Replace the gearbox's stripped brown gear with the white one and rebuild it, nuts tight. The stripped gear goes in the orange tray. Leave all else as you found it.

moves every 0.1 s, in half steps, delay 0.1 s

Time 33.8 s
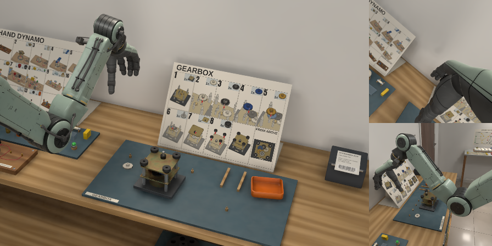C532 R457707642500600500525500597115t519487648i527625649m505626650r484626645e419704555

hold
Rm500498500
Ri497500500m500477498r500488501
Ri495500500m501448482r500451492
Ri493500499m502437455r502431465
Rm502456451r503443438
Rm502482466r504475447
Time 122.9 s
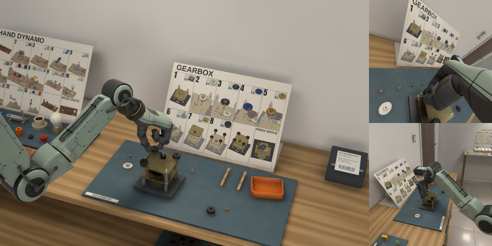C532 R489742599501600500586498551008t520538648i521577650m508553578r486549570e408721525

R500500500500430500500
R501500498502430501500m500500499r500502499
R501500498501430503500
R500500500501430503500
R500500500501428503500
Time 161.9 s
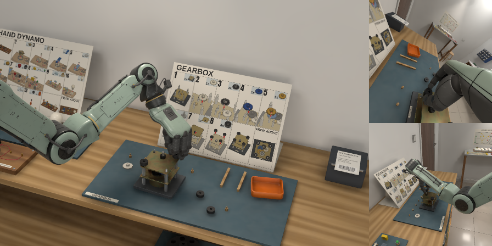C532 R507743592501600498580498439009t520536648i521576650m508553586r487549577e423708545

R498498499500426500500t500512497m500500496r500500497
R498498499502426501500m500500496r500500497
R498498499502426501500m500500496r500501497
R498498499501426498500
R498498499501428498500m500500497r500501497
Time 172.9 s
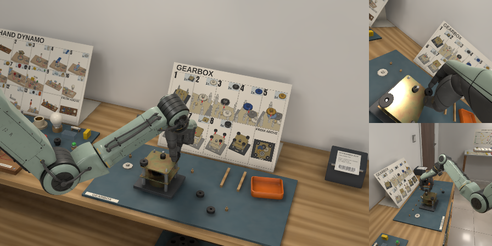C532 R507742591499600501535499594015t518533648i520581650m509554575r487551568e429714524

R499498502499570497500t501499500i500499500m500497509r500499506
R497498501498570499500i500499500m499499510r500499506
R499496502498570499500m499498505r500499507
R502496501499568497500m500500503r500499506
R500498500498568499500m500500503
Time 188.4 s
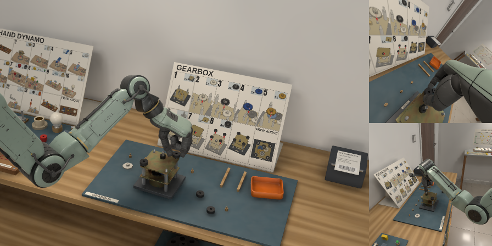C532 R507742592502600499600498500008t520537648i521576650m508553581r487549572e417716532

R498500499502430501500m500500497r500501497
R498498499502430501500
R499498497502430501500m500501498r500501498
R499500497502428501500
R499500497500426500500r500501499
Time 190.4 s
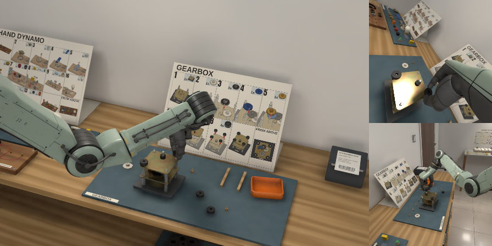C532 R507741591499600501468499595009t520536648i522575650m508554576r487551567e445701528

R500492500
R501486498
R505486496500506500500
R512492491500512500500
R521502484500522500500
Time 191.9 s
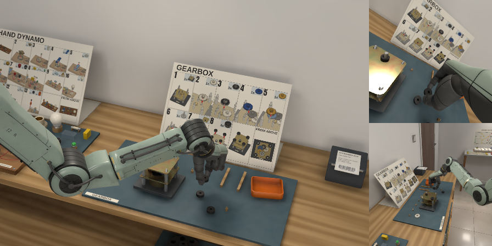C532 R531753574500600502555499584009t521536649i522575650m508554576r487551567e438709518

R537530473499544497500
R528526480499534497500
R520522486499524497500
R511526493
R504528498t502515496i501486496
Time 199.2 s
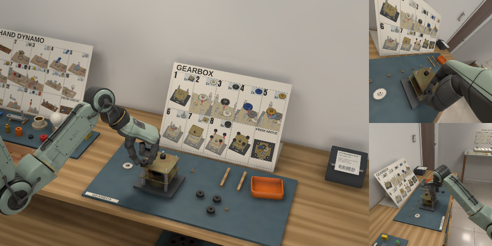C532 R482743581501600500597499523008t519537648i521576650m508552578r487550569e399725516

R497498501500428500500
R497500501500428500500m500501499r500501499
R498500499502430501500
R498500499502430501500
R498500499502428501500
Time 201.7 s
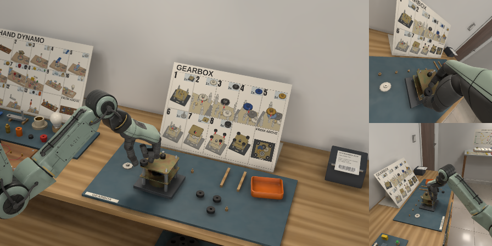C532 R482743581501600501596499530016t519532649i520581650m508553585r487549579e398725514

R501500503498570499500t500505500i501495500
R501500503498572499500t500502500i500498500m500500503
R499500502499572502500t500505499i500494499m500500499r500500499
R499500502499568502500t500509497i501490497m500500496r500500497
R499500502497522501500t501513496i502485495r500500496
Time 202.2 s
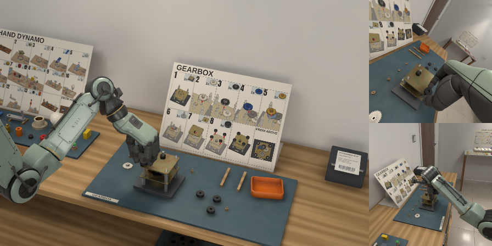C532 R482743581502600501593498462010t519536648i520578650m508553588r487548579e402722525

R499500502497464501500m500500496r500500496
R498498499500434500500t502513497i502486496m500500496r500500497
R498498499502426501500t502513497m500500496r500500497
R498498499500426500500m500500496r500501497
R500500500501428498500i502485496m500500496r500501497
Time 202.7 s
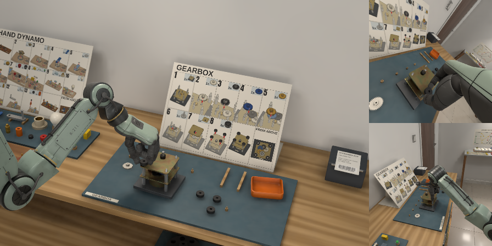C532 R482743581501600500600499502008t520538648i521577650m508553582r487548573e400724520

R500498500503428499500m500500496r500501497
R500498500502430501500
R500500500500432500500m500501497r500501498
R500500500500432500500
R500500500502430501500r500501498
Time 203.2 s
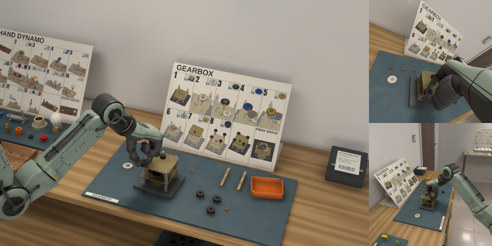C532 R482743581501600500577499564008t520538648i521577650m508554576r487550569e399725512

R500500500502428501500
R500500500502428501500
R499500502500428500500
R499500502500428500500
R499500502501428503500t500512497i502486496r500501500
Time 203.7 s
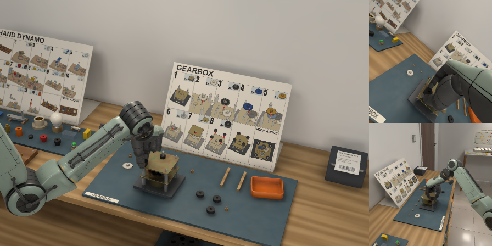C532 R482743581501600502518498598009t520538648i521577650m508554575r487551567e410723514

R500500500499428502500t500506498i501493498
R500500500500428500500t501500500i500501500r500499500
R499500502500448500500r500499500
R500498500500478500500t500499500i500501500
R500498500i500501500
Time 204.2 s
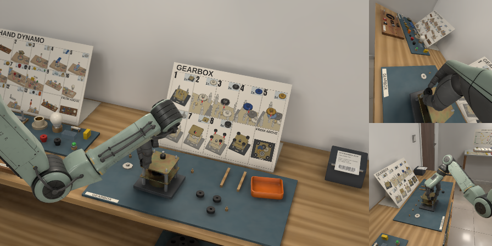C532 R482743581500600502461498592011t521536649i520578650m508554575r487551567e425716520

Rt499499500i500501500
Rt500498500i500502500
R499502502499520502500t500498500i500501500
R499502502499550502500t500498500m500500501r500500501
R498500499500568500500m500499507r500499506
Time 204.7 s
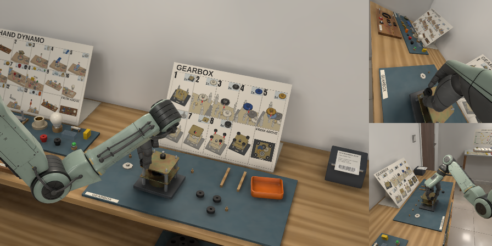C532 R482743581499600501471498596014t520533648i520580650m508554575r487551567e425716520

R497498498501572498500t500499500i500501500
R497498501501572498500t500499500m500499504r500499507
R499500502500574500500m500498505r500499506
R500500500498574499500m500498505r500499505
R498500499499572497500r500500503
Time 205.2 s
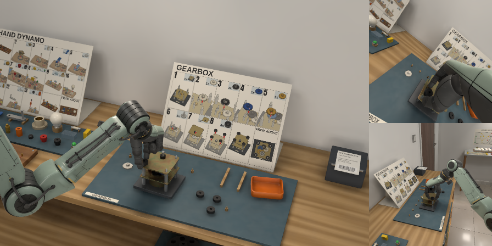C532 R482743581499600501539499592015t520532648i520581650m508551584r487549577e408723514

R497500501501570498500m500500503r500500502
R499498502501570498500m500501502
R500500500498570499500
R500500500498568499500m500501501
R499500502498568499500m500501502
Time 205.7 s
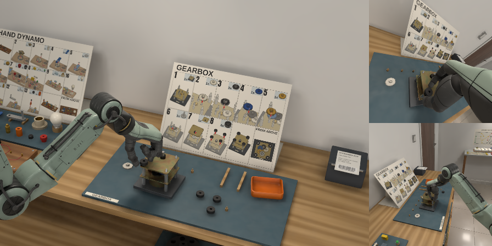C532 R482743581501600501588499547015t520532648i520582650m508551588r487548580e398725513

R499500502498570499500
R499500502498572499500t500502500i500497500
R499500502497572501500t499504500i500495500
R499500502497572501500i500495500
R501500503497572501500t500501500i500499500
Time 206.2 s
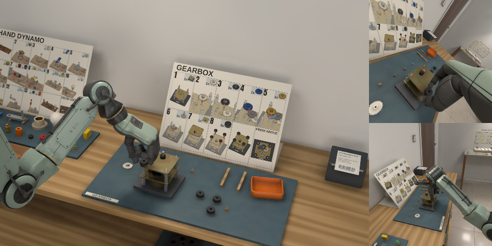C532 R481743581502600500598498480012t519535648i520579650m508552590r487548580e400724521

R499500502497544501500t501502500i501495499m500500499r500500499
R498500499499486502500t501507498i501490497m500500497r500500497
R498500499499442502500t501513496i502485495m500499496r500500496
R498500496500428500500m500500496r500500496
R498500499500426500500t500512497i502485496m500500496r500500497
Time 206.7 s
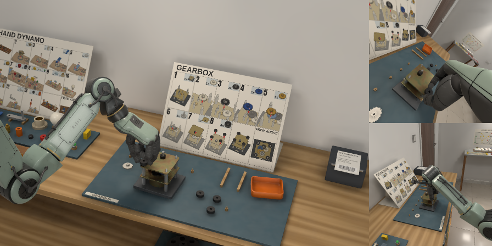C532 R482743582501600499598499482007t520538648i521577650m508552587r487548576e402723524

R498498499502426501500m500500496r500500497
R498498499502426501500m500500496r500500497
R499500497503428499500m500500496r500501497
R499500497503430499500m500500496r500501497
R501500498500430500500
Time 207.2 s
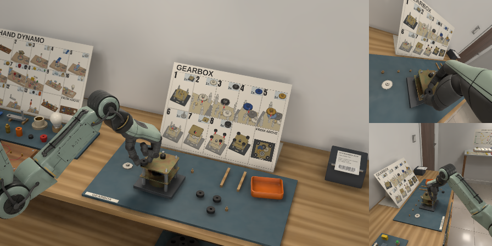C532 R482743581501600501588499548008t520538648i521577650m509552580r487549571e398725514

R500500500500428500500m500501497r500501497
R501500498502428501500
R501500498502428501500
R500500500502428501500t501513496m500501499r499502499
R502500501502426501500
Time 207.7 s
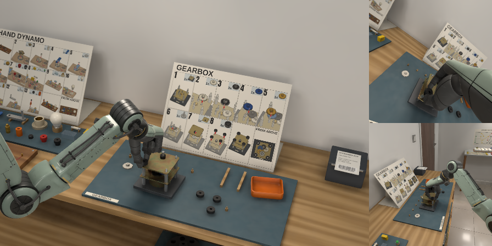C532 R482743581501600501538499593008t520537648i521576650m509553576r487550568e405724513

R502500501500426500500
R502500501500428500500t500509498i501491498
R502500501499428502500t500502500i500498500r500499500
R502500501501448503500t499500500i500501500
R502500501501502503500t499500500
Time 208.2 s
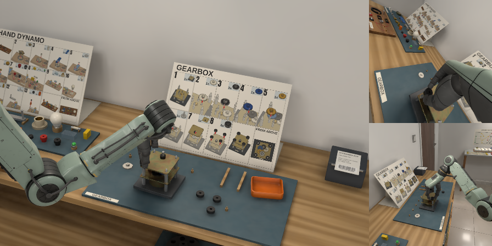C532 R482743581500600502470498595010t520536649i521577650m509554576r486552567e422718519

R500500500499552502500t499500500i500501500
R497500498498570499500t500499500i500501500
R496498500498572499500t500498500i499503500
R499500502501574498500t500498499
R500502500501574498500m500499502r500500501
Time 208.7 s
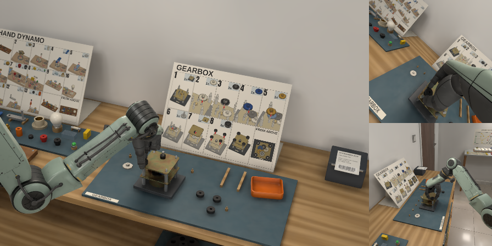C532 R482743581500600501520499598014t519534649i520580650m509554576r486551567e413722515

R498500499500572500500t500499500m500499506r501498506
R497498501498572499500t500499501m500498509r501497508
R499500502499570497500t500499501m500498506r500498508
R499500502499570497500t500499500m499498505r500499506
R499500502498570499500m499500503r500500504
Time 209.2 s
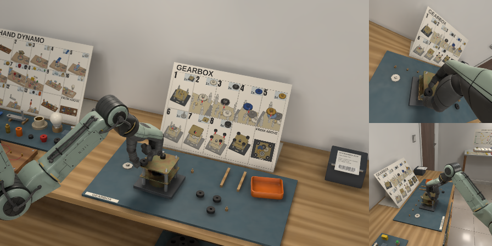C532 R482743581501600501578499563015t519532649i520581650m509551584r487548576e400725512

R499500502498568499500m500500503
R499500502498570499500m500501502
R499500502498572499500t500501500i500497500m500502503r500500501
R499500502500572500500t501504500i501494500
R499500502500572500500
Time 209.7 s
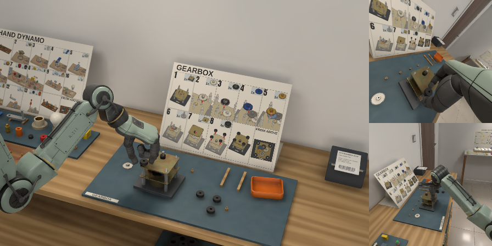C532 R481743581502600500600498499015t519532648i520580650m508552589r487548580e399724518

R501500503497572501500t500504500i500499499
R499500502497562501500t500499500i500496499
R497500501497510501500t500504499i501491498m500500498r500500498
R498500499499454502500t501510497i502486496m500499496r500500496
R498500496499430502500t501513496i503483495
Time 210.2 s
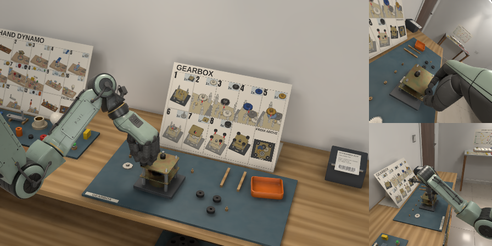C532 R482743582502600499593498463009t520536648i521577650m508553588r487548579e404721528

R498500496500426500500m500500496r500500496
R498500499502426501500m500500496r500500497
R498498499502426501500m500500496r500500497
R498498499501426498500t499511497m500500496r500501497
R499500497501428498500m500500496r500501497
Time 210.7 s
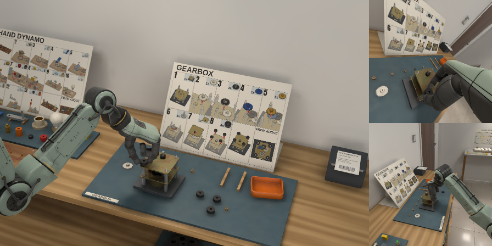C532 R482743581501600500595499531008t521537648i521576650m508552582r487548573e399725516

R499500497502430501500
R499500497502430501500m500500497r500501497
R501500498502428501500
R501498498502426501500m500501498r500501498
R501500498502426501500
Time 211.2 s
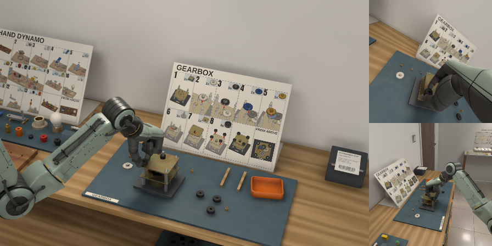C532 R482743581501600501555499583008t520537648i521576650m508553577r487550569e402725513

R501500498502426501500t500512497m500501499r500502499
R501498498500426500500
R503500499500426500500t500510497i501487496
R503500499502426501500t500504499i500495499r500499500
R503498499502428501500t500500499i501500500
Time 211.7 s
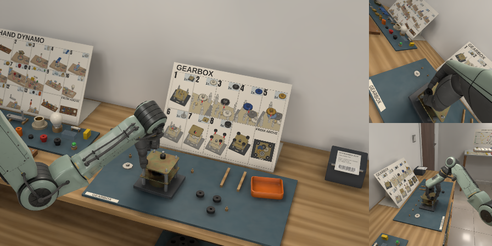C532 R482743581500600501489499599009t520536648i521576650m508554576r487552567e417720517

R503498499502450501500t500499500i501501500
hold
R500498500500496500500t500499500i500501500
Rt499498500i499501500
R500500500500502500500i499501500
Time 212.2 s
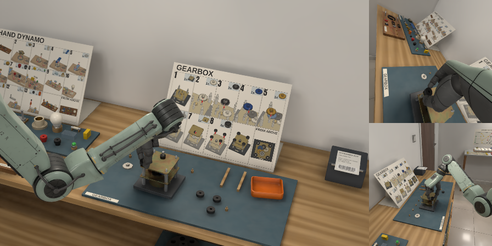C532 R482743581499600502461498592013t521534648i521578650m508554576r487551567e426716520

R500500500500524500500t500499500
R501500498500554500500i500501500m500499504r500499504
R499500497500568500500t500499501i500501500m500499507r500499506
R497498498501572498500i500501500m500499508r500499506
R497500501501572498500m500500506r500499506
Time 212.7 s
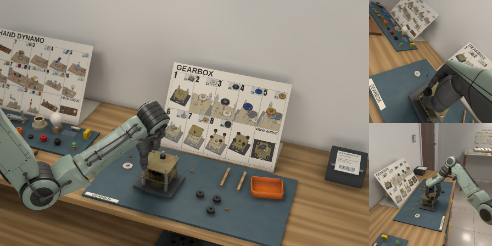C532 R482743581499600501501499600015t520532648i521580650m508552581r487550572e418720517

R499500502499572497500m500499504
R500500500498572499500m500500503r500499504
R498500499500572500500t499499500m500500503
R497500501501572498500i499500500r500500502
R499498502499570497500m499501502r500500501
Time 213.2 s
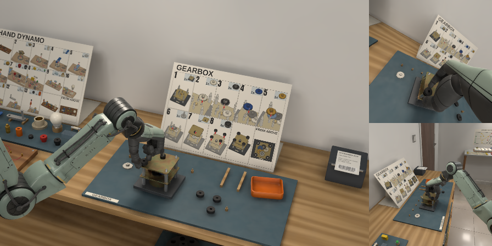C532 R482743581500600501565499576015t520532649i521581650m508552588r487548579e403725513

R499500502499568497500
R499500502498568499500
R499500502498570499500
R499500502498570499500t500501500i500499500
R499502502498570499500t500505500i500496500
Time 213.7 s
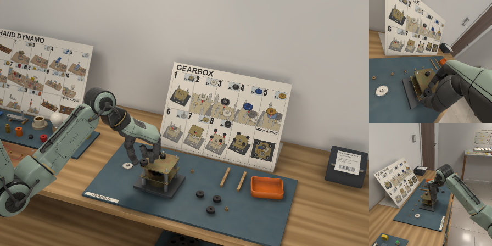C532 R482743581502600501598498519016t519531649i520581650m508553589r487548579e398725515

R501500503500572500500t500506500i501494500
R501500503499572502500t500502500i500498500
R499500502497572501500t501506498i501494498m500500499r500500499
R499500502497534501500t502512497i502489497m500500496r500500496
R499500502499474502500t502515496i502485496
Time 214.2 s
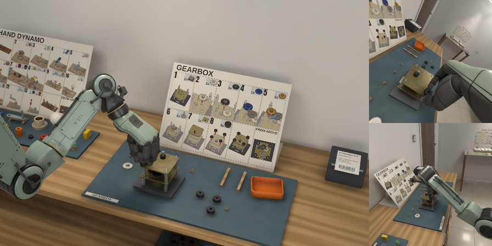C532 R482743581502600500590498456010t519536648i521577650m508553589r487548579e404721528

R499498497499438502500i502486496m500500496r500500496
R499498497500428500500t502514496i502485496m500500496r500500497
R500500500500426500500r500500497
R500500500500426500500m500500496r500501497
R501500498502428501500m500500496r500501497
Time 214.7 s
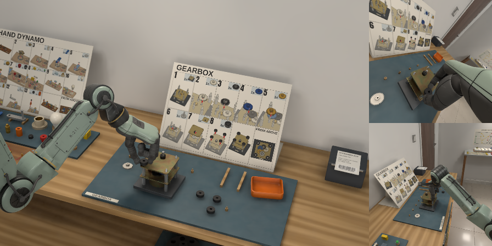C532 R482743581502600499599499513008t521537648i521576650m508553582r487549573e399724518

R501500498502430501500
R501500498502432501500t500514496m500500497r500501497
R500500500502432501500m500501497
R500500500500430500500
R501500498500428500500r500502499
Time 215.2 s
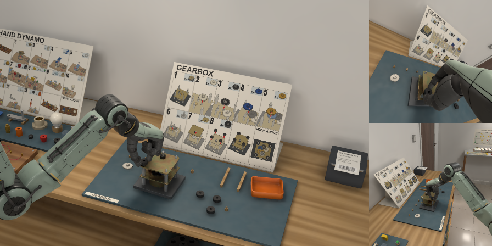C532 R482743581501600501569499572009t520537648i521576650m508554577r487550568e400725512

R501500498502428501500
R501500498501428503500
R501500498499428502500
R501500498499428502500
R503500499499428502500t499508498i501491498
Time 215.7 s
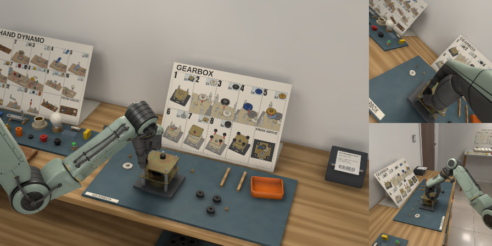C532 R482743581501600502507498600009t520537648i521576650m508554576r487552567e413722515

R503500499499428502500t500501500i500499500
R501500498499456502500t500499500i500501500
R501500498499514502500
R498500499499556502500t500499500
R496500500500570500500t500499500i500500499
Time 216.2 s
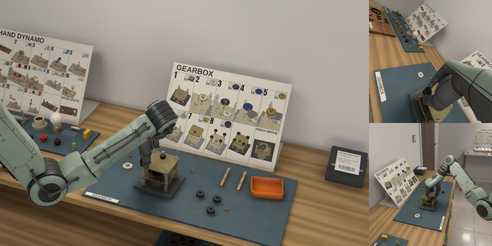C532 R483743581500600502481498598011t521536648i520579651m508554576r487552567e423718518

R496500500500572500500t500496500i500503500
R498500499500574500500i499503500
R500500500498574499500t500498500m500500501r500500501
R499500502498572499500m500500502r500498505
R497500501501572498500t499500500m500497506r500499506
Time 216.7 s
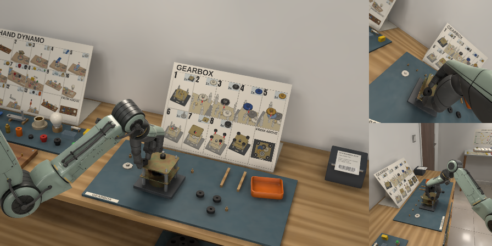C532 R482742581500600501549499587017t520532649i520582650m508554577r487552568e406724513

R497500501501570498500i500499500m500499510r500499506
R499500502498568499500t499499500r500499506
R499500502498568499500m500501505r500498505
R499502502498570499500m500500503r500498504
R499502502498572499500
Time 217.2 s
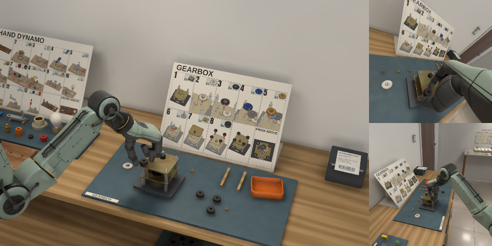C532 R482742581501600501593498538016t519531649i520581650m508553587r487549578e398725513

R499500502498572499500t500502500i501496500m500500502
R499500502498572499500t500505500i501494500
R499500502499572502500
R501500503499572502500t500504500
R499500502497552501500t500503499i500494498
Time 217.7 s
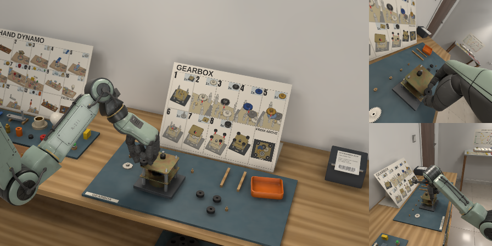C532 R482742581502600501595499469011t519535649i521577651m508552589r487548579e402723523

R499500502497498501500t501509498i501489497m500500497r500500497
R498500499499448502500t502514496i502484495m500500496r500500496
R498498496500430500500
R499500497500428500500t502514496i503484495m500500496r500500497
R499500497500426500500t500514496m500500496r500500497
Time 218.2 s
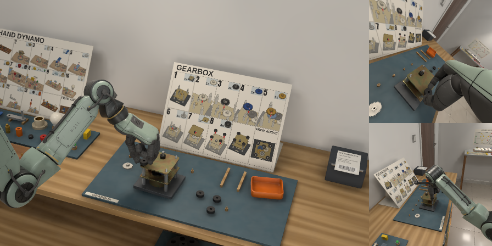C532 R482743581502600500600498493008t521536648i521576650m508553586r487548576e401723522

R499500497500426500500m500500496r500500497
R499500497502428501500m500500496r500501497
R499500497502430501500m500500496r500501497
R501500498502430501500
R501500498500430500500m500501497r500501497
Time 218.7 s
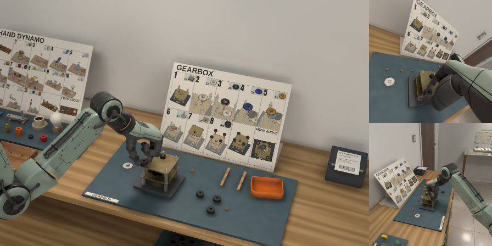C532 R482743581501600500582499558008t520537648i521576650m508553579r487549571e399725513

R501500498500430500500
R501500498502428501500
R501500498502426501500m500501499r499502499
R501500498502426501500
R501500498499426502500
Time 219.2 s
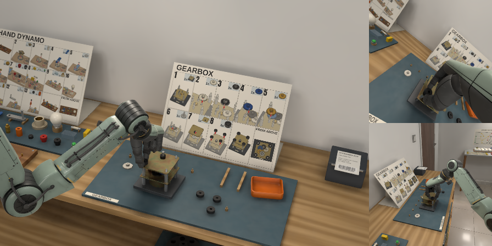C532 R482743581501600502526498596009t520537648i522576650m508554576r486551568e408723514

R504500498499426502500t500510497i501487496
R504500498499426502500t500503499i500496499
R503500499499432502500t500499500i501500500r500499500
R503498499501458503500i501500500
Rt499499500
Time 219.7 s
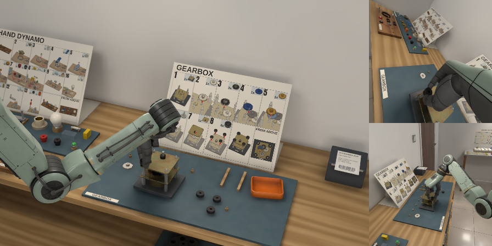C532 R482742581500600502463498593011t521535648i521578651m508555576r486551568e425716520

Rt500499500i500500499
Rt500497500i500502499
Rt500497500i499502500
R500500500500504500500t500499500
R500500500500530500500m500499502r500500502
